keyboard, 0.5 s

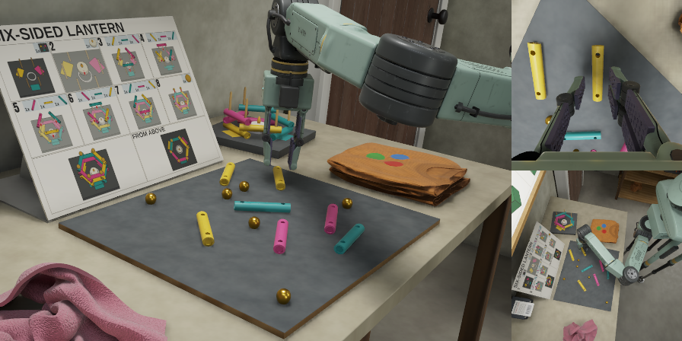R 75 356 1104, 0 100 0, 100 0 4, 32. Base. Camera 415, 3 33 94, 100 -8 0

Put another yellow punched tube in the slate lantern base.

> d2 f27 s1 x9
